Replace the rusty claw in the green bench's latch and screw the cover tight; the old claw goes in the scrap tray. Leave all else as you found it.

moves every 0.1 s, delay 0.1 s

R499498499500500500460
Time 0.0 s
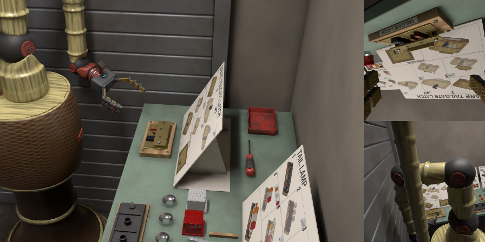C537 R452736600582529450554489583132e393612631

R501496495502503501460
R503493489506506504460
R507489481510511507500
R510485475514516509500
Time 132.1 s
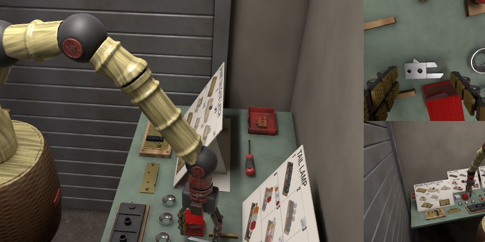C537 R512755456500600501404500528084e442608474

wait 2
R499499500
R500502501
R500504501499500500500
R499504501
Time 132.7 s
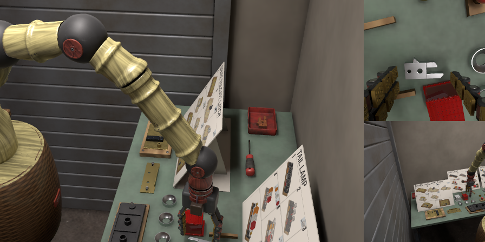C537 R512756456500600501404500528084e442609474

R499504501
R499504501
R499504501
R499504500
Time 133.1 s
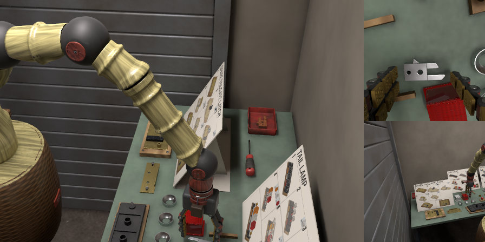C537 R512758457500600500404500528084e443611474

R498505500
R498505500
R499504500
R500503500
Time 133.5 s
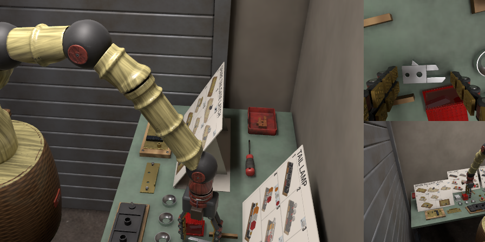C537 R512761457500600500404500528084e444612474

R500504500
R499504500
R499503500
hold
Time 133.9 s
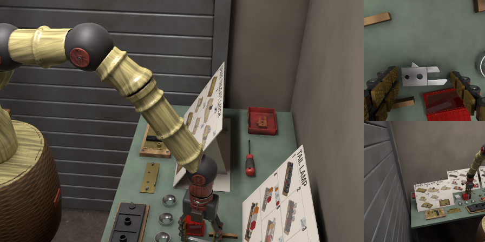C537 R512763457500600500404500528084e445614473

hold
R499498501500500500476
hold
hold
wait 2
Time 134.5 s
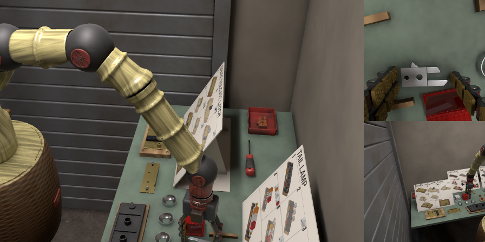C537 R512764457500600500404500528084e445614474

hold
hold
hold
hold
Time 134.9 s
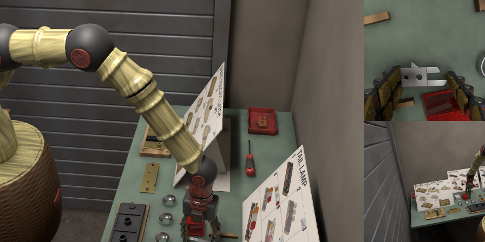C537 R512764457500600500404500528071e445614474

hold
R499490500
R499481500
R499469500
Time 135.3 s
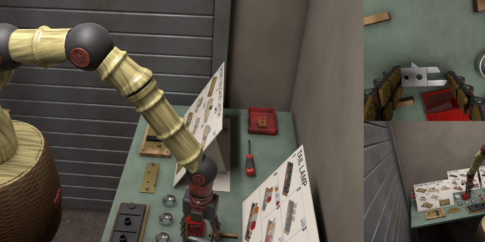C537 R512762457500600500404500528071e445614474

R498462501
R496458503
R491460507
R478472518500499501500
